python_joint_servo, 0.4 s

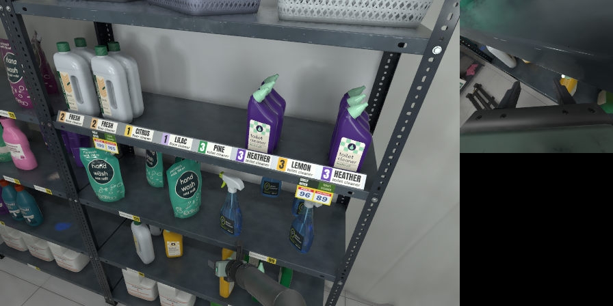R joints 76 74 55 122 -10 7 -67, 502 -54 291, 49 62 -62, 58 -76 -30, 62. Torso joints 472. Base. Camera -145 -289 1240, 80 26 -54, 33 -94 3
arm.servo_j([1.334, 1.292, 0.963, 2.131, -0.178, 0.130, -1.173])
arm.gripper.move(0.062)
torso.move(0.472)
base.move(0.000, 0.000, 0.000)

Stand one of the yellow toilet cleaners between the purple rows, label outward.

arm.servo_j([1.032, 1.214, 0.867, 2.246, 0.021, -0.297, -0.956])
